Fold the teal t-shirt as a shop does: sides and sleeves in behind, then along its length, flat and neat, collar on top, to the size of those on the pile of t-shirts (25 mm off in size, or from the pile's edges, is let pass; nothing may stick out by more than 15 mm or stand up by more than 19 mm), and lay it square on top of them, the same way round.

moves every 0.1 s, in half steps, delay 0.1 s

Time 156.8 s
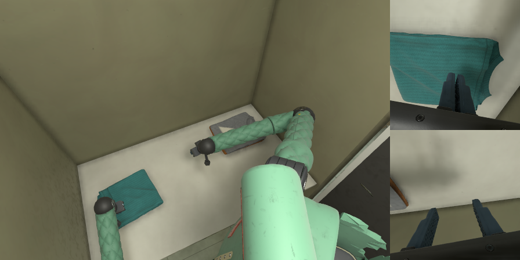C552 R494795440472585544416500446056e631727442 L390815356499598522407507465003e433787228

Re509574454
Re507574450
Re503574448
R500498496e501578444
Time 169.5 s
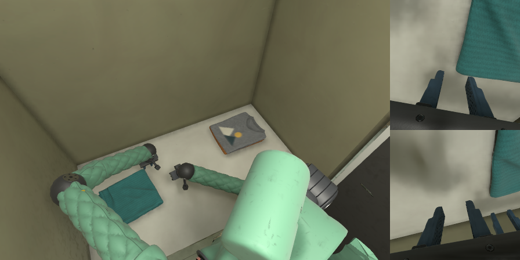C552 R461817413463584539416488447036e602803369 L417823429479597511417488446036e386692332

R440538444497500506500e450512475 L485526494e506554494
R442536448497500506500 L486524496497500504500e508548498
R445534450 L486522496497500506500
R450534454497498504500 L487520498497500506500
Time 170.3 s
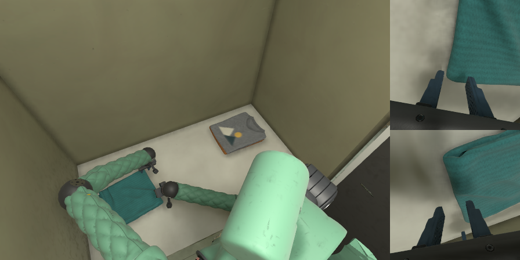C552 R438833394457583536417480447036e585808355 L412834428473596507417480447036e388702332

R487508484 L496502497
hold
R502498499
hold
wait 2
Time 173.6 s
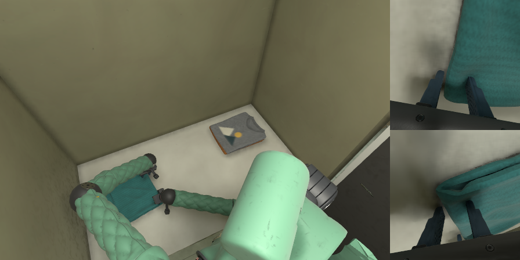C552 R434848391457583535417479448036e583809351 L410849428472596507417480447036e392713334

R494498494497500506500 L494500494497500506500e512520505
L495500496497500506500e512522500
R499498498 L497500495e510518501
R499498498 L501498497500500500497
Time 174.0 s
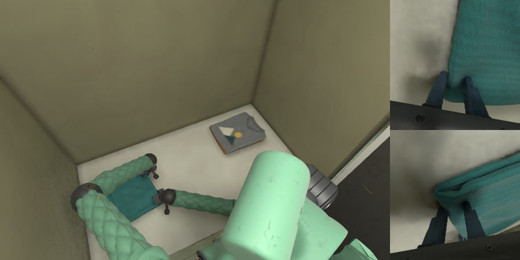C552 R433848390454582534418476448027e583809350 L409849427469595505418476448027e393714334

hold
hold
hold
R498498496496500505490 L498498496497500506490
R495496496494500510500 L495498496494500510490
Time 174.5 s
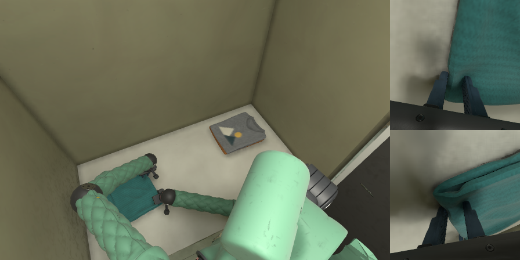C552 R433848390455582534418476448027e583808350 L409849427469595505418476448025e393714333

R498496496495500507500 L498498496
hold
hold
R499500498 L501500497
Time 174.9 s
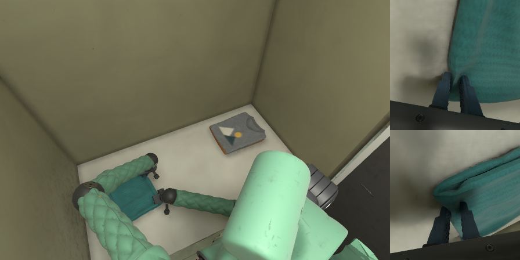C552 R432848390451581531419471449018e584809350 L408849426465594502419471448016e394714335

hold
hold
hold
R499498498497500504491 L499498498497500504484
R498498496497500506491 L498498496497500506500e513522507
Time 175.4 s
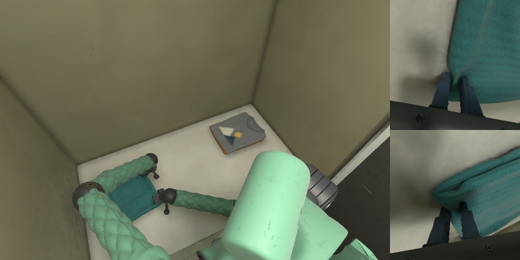C552 R432848390451581531419471449017e584809350 L408849426465593502419471448016e394714335

R498498496498500505491 L498498496e510524501
R498498496499498503493 L500500496498500501500
R499498498498500501495
R502500499500500500495
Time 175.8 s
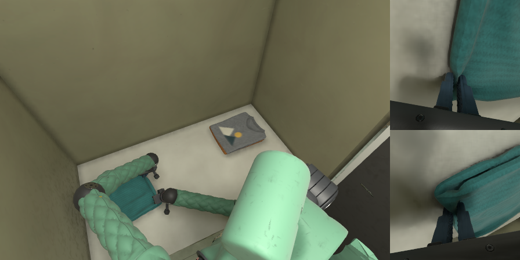C552 R432848390448580530420467449007e584809349 L407848426462593500420468449008e394715335

R501498497500500500500
hold
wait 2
R502488499501500497500 L502490499502500499500
R502478499503500496500 L502478499503500496500
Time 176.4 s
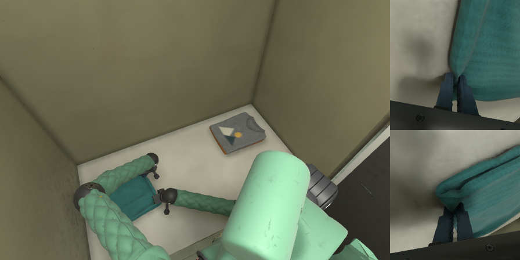C552 R432848389448580530420467449007e584809349 L407848426462593500420468449008e394715335

R502470499504500495500 L502470499504500495500
R503466501504500495500 L502468499504500495500
R503462501503500496500e484496520 L503464501503500496500
R504464500502500495500 L505462502502500495500
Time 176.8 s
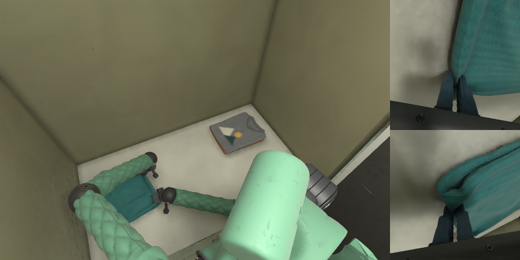C552 R432843390451581532419471448007e583809350 L407844426465594503419471448008e391712332

R505462502503500494500 L505462502503500494500e491484496
R505460502504500495500 L505460502504500495500
R508458502504500495500 L509456504504500495500
R512454505503500494500 L514454504503500494500
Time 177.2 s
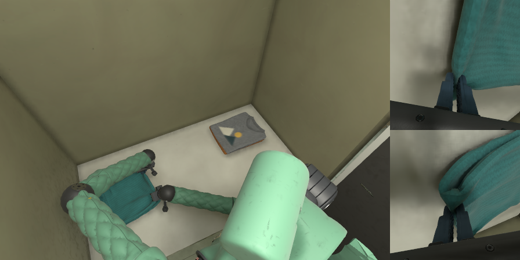C552 R432835390454582533418475448007e582808352 L408836427468595505418475448007e387707330

R518450508505500493500 L517448506503500494500
R522448511503500494500 L521448509503500494500e496482500
R517466506503500496500 L517466506e502488508
Le506502506
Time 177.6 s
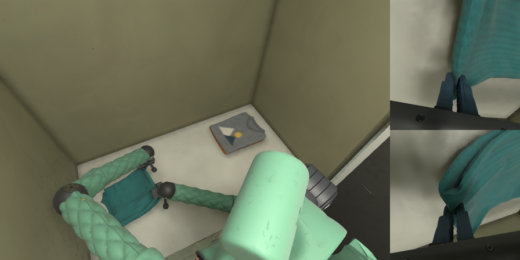C552 R435825391457583536417480447007e581808355 L411827428473596507417480447007e384702328

hold
hold
hold
L502496499
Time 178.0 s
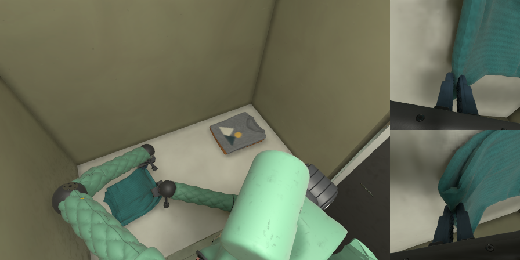C552 R436824392458583536417481447007e581807355 L412825428473596507417481447007e384701328

hold
L503494501
hold
hold
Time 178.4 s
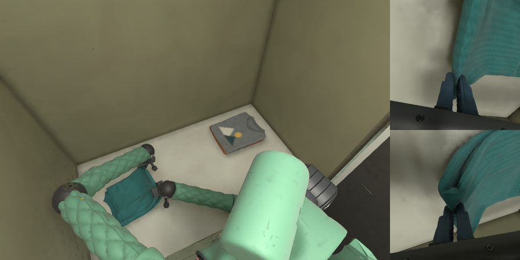C552 R436824392458583536417481447007e581807355 L412825428473596507417481447007e384701328

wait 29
R515474506501500497500 L516474505503500496500
R527450512504500495500 L529450511504500495500
R536438517505500493500 L536436517506500494500e500476509
R541442516505500493500e502492533 L539442517505500493500
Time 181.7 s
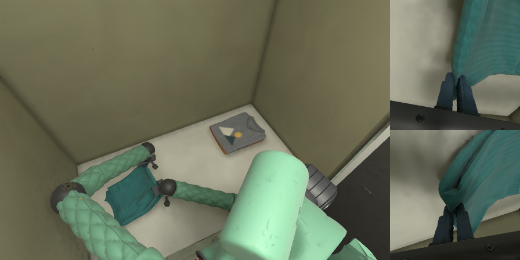C552 R438819393459584537417483447007e582807357 L414820430475596509417483447007e383699328

R540444519503500494500e503490535 L540444519503500494500
R539444522503500494500e502488533 L538446520503500494500
R539448522505500493500 L540448519503500494500
R539450522505502493500 L541448521503500494500
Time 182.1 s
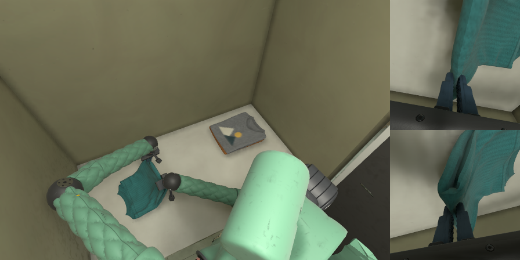C552 R446808397463584539416489446007e584806362 L422809434480597512416489447007e383693329

R542450523503502494500 L545450523503500494500
R546452525504500495500 L547452524503500494500
R552452528504500495500 L552450528506500494500
R554452532503502494500 L554450532506500494500e520492528
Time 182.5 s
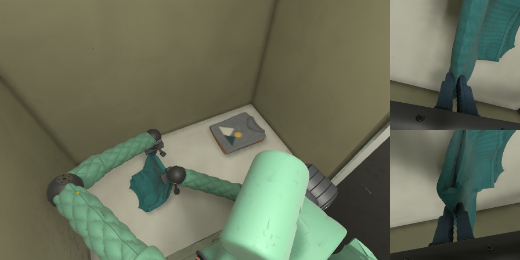C552 R454799401467585541416493446007e587804367 L430800438483598513416493447007e385690331

R554452532503502494500e516484541 L555452534504500495500e525490532
R552454533503500494500 L553452535503502494500e528494535
R553452535504500495500e520482537 L555454534503502494500e527496533
R554458532504502495500e518490533 L554456532503500494500
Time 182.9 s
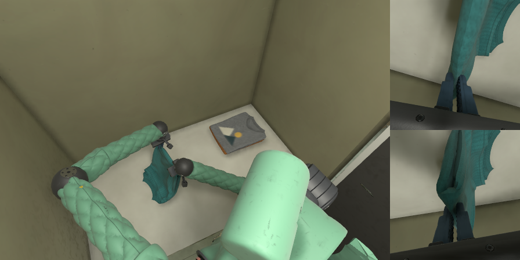C552 R466788409471585544415498447007e593801374 L442789446488598517415499447007e388686336

R552460528503502494500 L555460529504500495500
R550456529503500494500 L551456531504500495500
R550462529503500494500 L553460530504502495500
R551462531504502495500 L551460531504502495500e532500533
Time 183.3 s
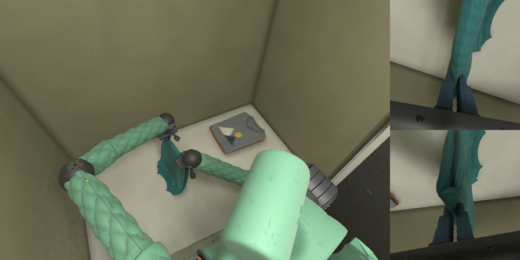C552 R477780416474585546415503447007e599798380 L454781453492598519415503447007e393684342

R554462532504502495500 L554462532504500495500e535496535
R554462532503502494500 L555462534504500495500
R555464534503502494500 L558462534504502495500
R555464534504500495500 L557464533503502494500
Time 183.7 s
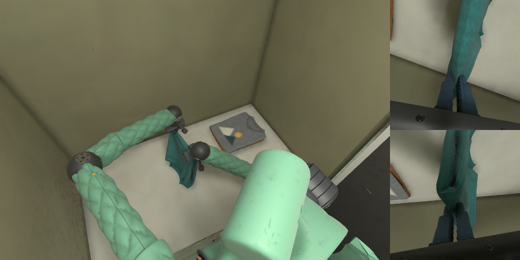C552 R489773423477585548415507448007e606795385 L465774460495598521415507448007e400682348

R555466534504500495500 L555464534e544504538
R551466531502502495500 L551466531503500496500e543498536
R550468529502502495500e531478527 L551466531504500495500e544500535
R545472528503502496500e535472522 L547472527
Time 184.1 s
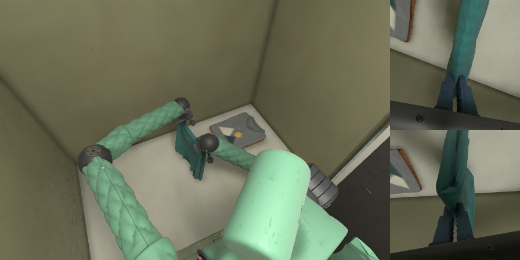C552 R501766431480584550415511449007e614791391 L477767468498597523415510449007e407681355

R541472525504502495500e535472517 L543470524503502496500
R537478518e527486517 L541478521503502496500
R532478517e522486515 L533478518
R529480516503500496500e520486512 L529480516504500498500
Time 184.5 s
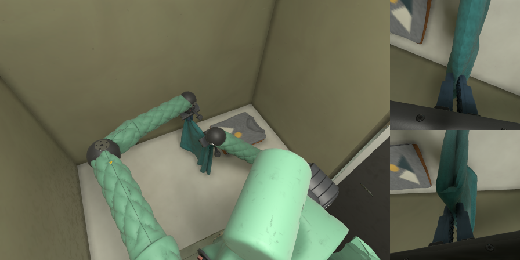C552 R509762436483584551415514449007e621786394 L486762473501597524415513449007e414680360

R527482517e519486510 L529482516503500496500
R526482513e517488511 L527482515503500496500
R526484513502502499500 L526482513
R525484512 L525484512
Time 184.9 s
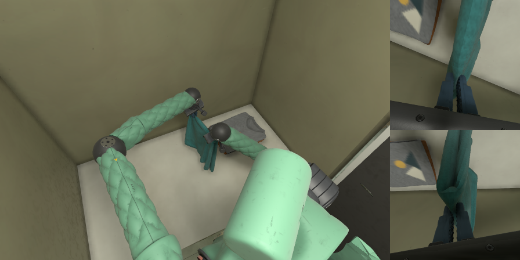C552 R516758440484584552415515450007e626784396 L493759478503597525415516450007e418679363

R521486509501500497500 L522484511502500499500
R518488508501500497500 L518488508
R515490506 L516490505502502499500
R512490505502500499500 L514492504
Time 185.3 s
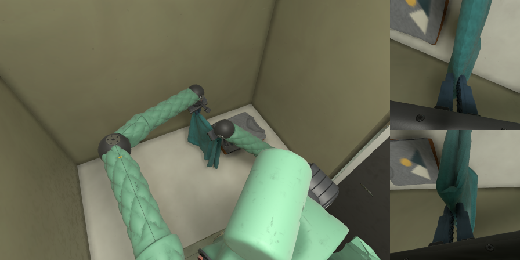C552 R521756443485584552415517450007e630782397 L498757481503597526415516450007e422679365

L507492501502500499500
hold
hold
R500496496
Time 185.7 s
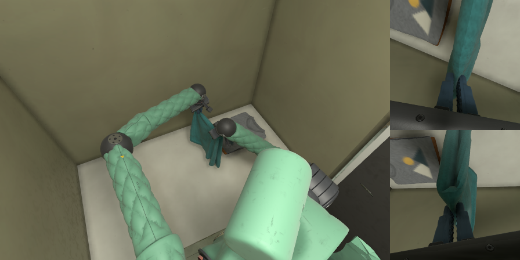C552 R522755444486584553415517450007e631781397 L500756482504596527415517450007e423679366

hold
hold
R500496496 L500496496
R499496494 L499496494
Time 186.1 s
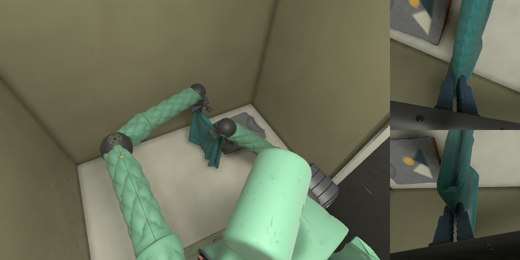C552 R522755444486584553415517450007e631781397 L499756482504596527415517450007e423679366

hold
hold
hold
hold
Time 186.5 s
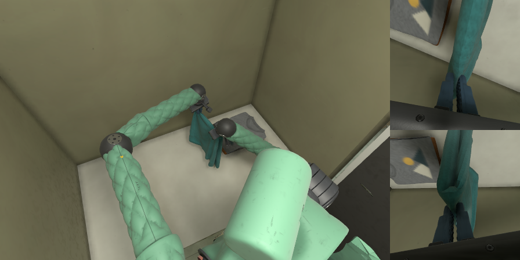C552 R522755444486584553415517450007e631781397 L499756482504596527415517450007e423679366

hold
hold
hold
hold
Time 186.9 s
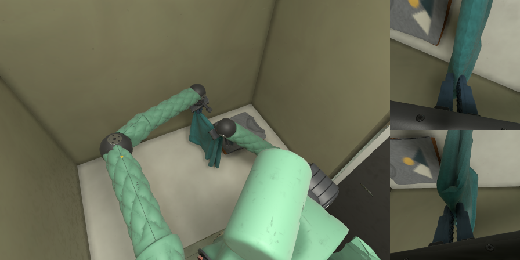C552 R522755444486584553415517450007e631781397 L499756482504596527415517450007e423679366

hold
hold
hold
hold
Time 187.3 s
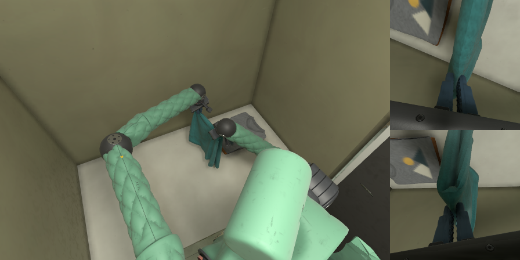C552 R522755444486584553415517450007e631781397 L499756482504596527415517450007e423679366

hold
L498496496
R497496495 L497496495 B500500499
R495496496 L495496496
R493496495 L493496495 B500500498
R491496496 L490496494499498498500 B500501496
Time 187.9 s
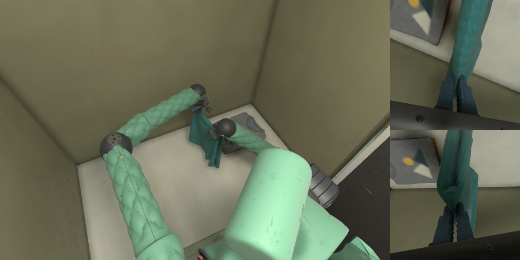C552 R522755444486584553415517450007e631781397 L499756482504596527415517450007e423679366

R490496494500498500500 L487496493 B500501495
R488496495500496500500 L484496493500498500500 B500501494
R485496494 L482496492502496499500 B500501493
R483496494502496499500 L479496491e497504499 B500501492
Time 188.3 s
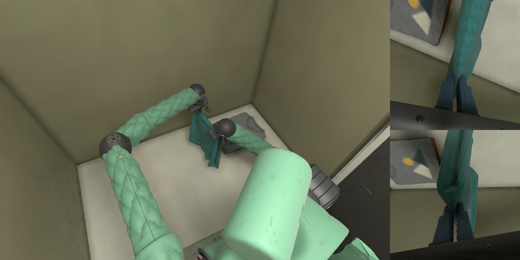C552 R522755444486584553415517450007e630781396 L499756482504596526415517450007e422680366

R481496494e484500509 L475496491500496500500 B500501491
R477498495500496500500e483496507 L473494492500496500500 B500501490
R477494495500496500500 L472494490500496500500 B500501490
R473498492500494500500 L468500488500496500500 B500502489
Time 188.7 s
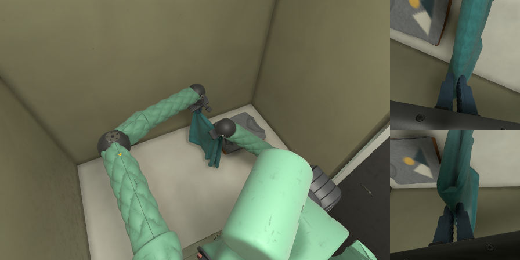C552 R522755444486584553415517450007e630781395 L499755482504596526415518450007e421677368

R471496493 L464496488500494500500 B500502487
R468496492500494500500 L461494487500494500500 B500502486
R468496492500494500500 L459496488500494500500 B500502485
R466496491500494500500 L458496486500494500500 B500502484
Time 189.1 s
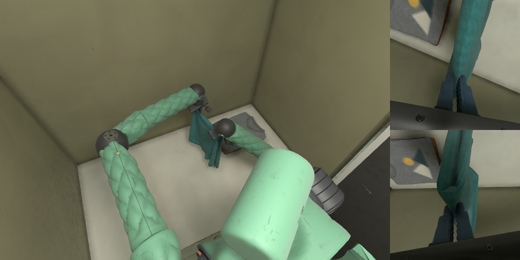C552 R522755444486584553415517450007e629782394 L499756481504596526415517450007e419678369

R466496491500494500500 L456496486502494499500 B500502484
R461496492500492500500 L454496487503492501500 B500503483
R459496493503492501500 L448496485500492500500 B500503482
R458496491503492501500 L447496483500492500500e479504486 B500503481
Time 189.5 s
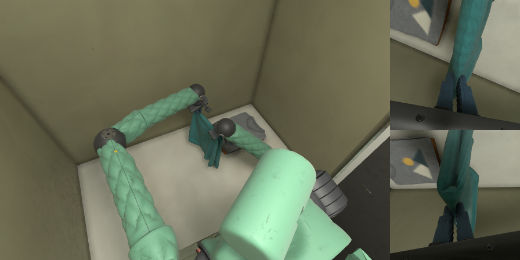C552 R522755444486584553415517450007e628783392 L498756482504596527415518450007e416678370

R458496489500492500500 L446496484500492500500 B500503481
R456496490500492500500 L447496483500492500500 B500503479
R456498490500492500500 L445498482500492500500 B500503479
R454496491500490500500 L444496485500492500500 B500503479
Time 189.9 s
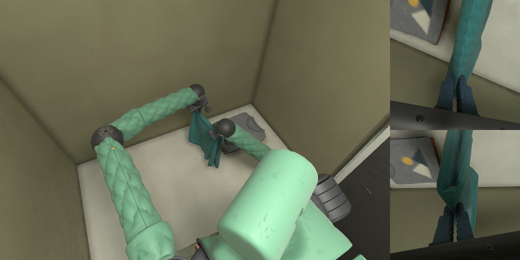C552 R521755444486584553415517450007e627783389 L498756481504596526415517450007e414677373

R449496489500490500500 L439494484500490500500e472504481 B500503478
R449496489500490500500 L438496482500490500500e472500481 B500503477
R449496489500490500500 L435496481500490500500e467500477 B500503477
R449496489500490500500 L438496482500492500500 B500503477
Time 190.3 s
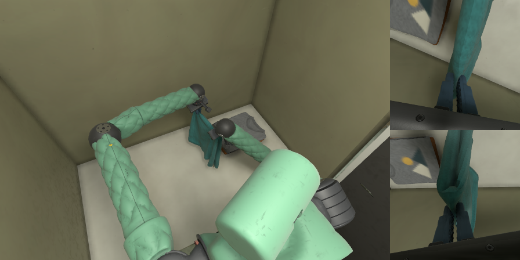C552 R521755444486584553415517450007e626784386 L498756481504596526415517450007e411676376

R449496489500492500500 L437494480502492499500 B500503476
R446496489500490500500 L435496481500490500500 B500504475
R446496489502490499500 L432496480500490500500e463506475 B500504475
R444496490502490499500 L430496481500490500500e464504476 B500504475
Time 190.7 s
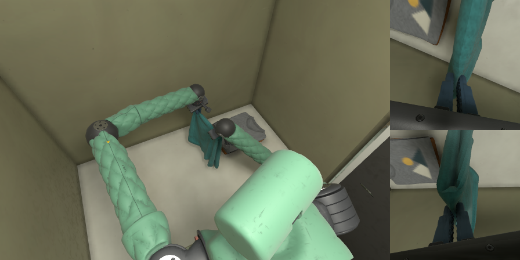C552 R521755444486584553415517450007e624784382 L498756481504596526415517450007e408675379

R444496490501490502500 L430496481500490500500e463506475 B500503475
R444496490501490502500 L432496480500490500500e462506473 B500503474
R446496489500490500500 L432498480500488500500e462506473 B500504475
R443496488500488500500 L429496479500488500500e463508475 B500504475
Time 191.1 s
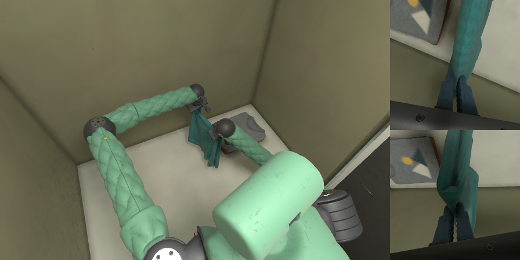C552 R521755444486584553415517450007e623784379 L498756481504596526415517450007e405674382

R441496489500488500500 L427496479500490500500e462504473 B500504473
R443498488500490500500 L429496479500490500500 B500504473
R444496490500490500500 L432498480500490500500 B500504474
R442496491500488500500 L430496481500490500500 B500503474
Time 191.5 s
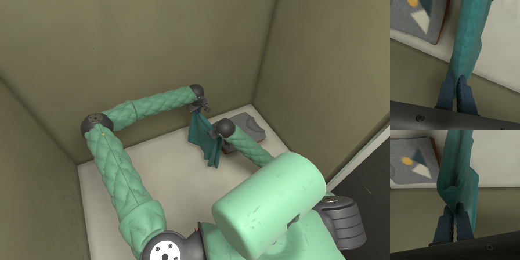C552 R521755443486584553415517450007e622784375 L498756481504596526415517450007e402673385

R446498489500490500500 L432498480500490500500e461504471 B500503475
R446496489501490502500 L432496480500488500500e461502471 B500504474
R446496489503490501500 L432496480500488500500e465502474 B500504474
R446496489502490499500 L432498480500490500500 B500504474
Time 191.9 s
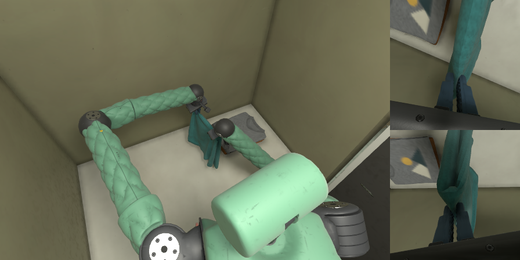C552 R520755444485584553415517450007e620783372 L497756481504596526415517450007e399672388

R446496489500488500500 L436498483500490500500 B500504475
R447496490500488500500 L436494483500490500500 B500504475
R450498491500490500500 L436496483500490500500e464504472 B500503476
R451496490500490500500 L437496480500490500500e464502472 B501503475
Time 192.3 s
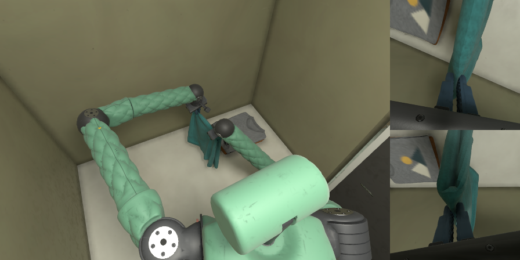C552 R520755443486584553416518449007e619783369 L497756481504596526416517449007e396672392

R453494489501490502500 L439496481501490502500e468504474 B501503475
R453496489501490502500 L441496484501490502500e468506474 B500504477
R453500489500492500500 L440498483500490500500e468510474 B500504477
R451494490500492500500 L442494482500492500500e471504477 B500503478
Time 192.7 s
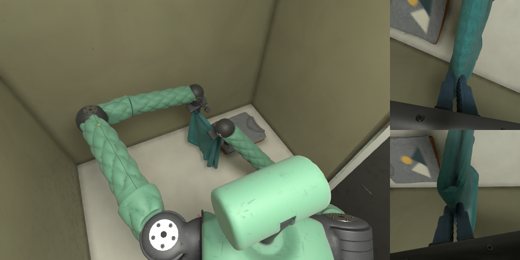C552 R520755444485583553416517449007e618782365 L497756481504596527416517449007e394672395

R456496490500490500500 L445496482500492500500 B500503479
R458498491500490500500 L447496483500492500500 B500503479
R459496493500492500500 L450496484500492500500 B500503479
R461496492500492500500 L449498487500492500500 B500503480
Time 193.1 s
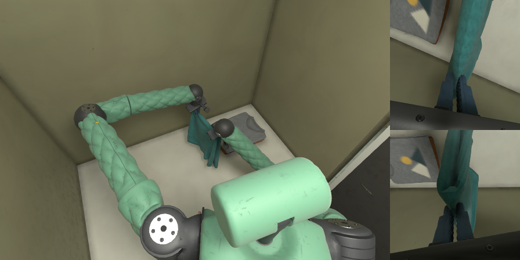C552 R520755444485584553416517449007e617781363 L496756481504596526415518450007e393672397

R461496492501492502500 L451496486500492500500e475500479 B500502481
R461496492501492502500e479494516 L453496485500492500500 B500502482
R465498490500494500500 L456494486501492502500 B500503482
R467498491500494500500 L457500485501494502500 B500503483
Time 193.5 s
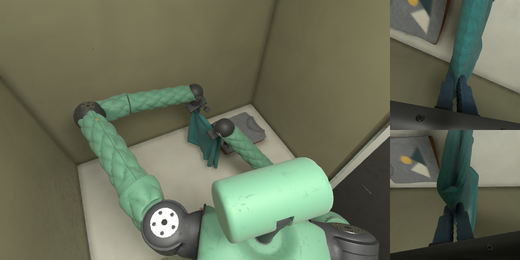C552 R520755444485583553416517449007e616780360 L497755481504596526416518449007e391671399

R467494493500494500500 L459494488500494500500e479500482 B500502485
R469496494500494500500 L463498486500494500500e482498485 B500502486
R473496492500494500500e481494511 L465496487500494500500 B500502485
R476496493500494500500 L469494490500494500500 B500502486
